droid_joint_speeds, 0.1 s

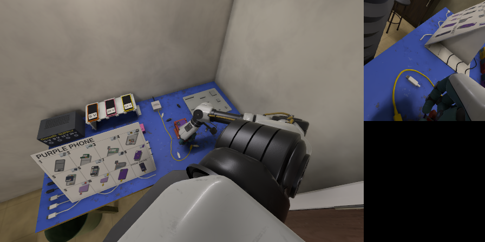R joints -26 54 111 84 -60 -64, 252 -328 32, -6 2 -100, 35 94 0, 2, tips 18 34 107, 19 58 108, 6 45 63, -10 43 56, -22 42 51. Torso joints 444. Base. Head -47 55. Camera 39 -58 736, 39 -41 -82, -73 -68 0

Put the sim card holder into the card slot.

[0.00, 0.00, 0.00, 0.00, 0.00, 0.00, 1.00, 0.000, 0.000, 0.000, 0.000, 0.000, 0.000, 0.000, 0.000, 0.000, 0.000, 0.000, 0.000, 0.000, 0.000, 0.000, 0.000, 0.000, 0.000, 0.00, 0.00, 0.00]
